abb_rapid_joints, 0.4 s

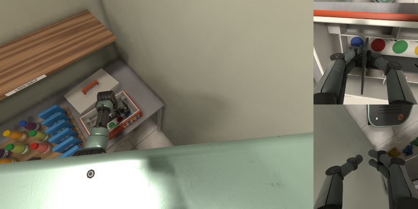R joints -43 0 109 0 -57 -90, 184 -238 853, 15 0 -99, -1 100 0, 12, tips 0 -15 146, 12 14 147, -12 14 147. L joints 10 -3 69 2 -76 -56, 476 191 865, 6 -9 -99, -55 83 -10, 0, tips 0 8 145, 12 -7 146, -12 -7 146. Torso joints 945. Base. Camera 114 -6 1686, 44 -4 -90, -10 -100 0
T_ROB_R: MoveAbsJ [-43.3,0.2,109.4,0.4,-57.5,-90.3], vmax, fine, tool0;
T_ROB_R: g_MoveTo 11.6;
T_ROB_R: Set_thumb [0.0,-15.0,145.6];
T_ROB_R: Set_index [11.5,13.7,146.7];
T_ROB_R: Set_middle [-11.5,13.7,146.7];
T_ROB_L: MoveAbsJ [10.3,-3.2,69.2,2.0,-76.2,-56.3], vmax, fine, tool0;
T_ROB_L: g_MoveTo 0.0;
T_ROB_L: Set_thumb [0.0,7.6,144.5];
T_ROB_L: Set_index [11.5,-6.7,145.9];
T_ROB_L: Set_middle [-11.5,-6.8,146.3];
Set_torso [945.0];
Set_base [0.0,0.0,0.0];

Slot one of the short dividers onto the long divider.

T_ROB_R: MoveAbsJ [-43.3,0.3,109.4,0.4,-57.5,-90.3], vmax, fine, tool0;
T_ROB_R: g_MoveTo 11.7;
T_ROB_R: Set_thumb [0.0,-14.7,145.8];
T_ROB_R: Set_index [11.5,14.1,147.0];
T_ROB_R: Set_middle [-11.5,14.1,147.0];
T_ROB_L: MoveAbsJ [11.0,-3.7,68.0,1.4,-75.8,-56.1], vmax, fine, tool0;
T_ROB_L: Set_thumb [0.0,-22.1,125.0];
T_ROB_L: Set_index [11.5,18.1,131.0];
T_ROB_L: Set_middle [-11.5,18.9,131.7];
